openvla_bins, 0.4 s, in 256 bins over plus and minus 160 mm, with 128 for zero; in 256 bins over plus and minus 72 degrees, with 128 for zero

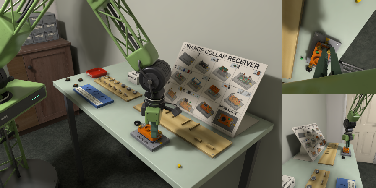R 49 156 900, 1 89 46, -20 45 -87, 10. Camera 1410, -1 -89 -46

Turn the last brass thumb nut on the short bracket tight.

128 127 127 128 128 128 62
